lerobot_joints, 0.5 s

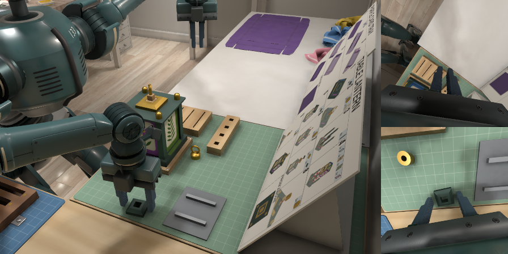R joints 104 46 -108 109 -83 80 -37, 437 -189 20, 0 0 -100, 99 13 0, 54. L joints 135 61 -110 111 117 -101 -16, 381 283 201, 0 0 -100, 91 42 0, 11. Torso joints 257. Base. Camera 761 -589 563, -35 74 -57, 91 41 -3
{"right_j1.pos": 104.0, "right_j2.pos": 45.6, "right_j3.pos": -107.7, "right_j4.pos": 108.6, "right_j5.pos": -83.2, "right_j6.pos": 79.9, "right_j7.pos": -36.7, "right_grip.pos": 49, "left_j1.pos": 135.0, "left_j2.pos": 60.6, "left_j3.pos": -110.3, "left_j4.pos": 110.5, "left_j5.pos": 116.8, "left_j6.pos": -101.1, "left_j7.pos": -16.4, "left_grip.pos": 10, "t1.pos": 256.5, "forward.pos": 0.0, "left.pos": 0.0, "turn_left.pos": 0.0}

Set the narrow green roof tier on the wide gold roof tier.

{"right_j1.pos": 103.3, "right_j2.pos": 45.6, "right_j3.pos": -108.0, "right_j4.pos": 108.6, "right_j5.pos": -83.9, "right_j6.pos": 79.2, "right_j7.pos": -36.5, "right_grip.pos": 30, "left_j1.pos": 135.0, "left_j2.pos": 60.6, "left_j3.pos": -110.3, "left_j4.pos": 110.5, "left_j5.pos": 116.8, "left_j6.pos": -101.1, "left_j7.pos": -16.4, "left_grip.pos": 10, "t1.pos": 256.5, "forward.pos": 0.0, "left.pos": 0.0, "turn_left.pos": 0.0}
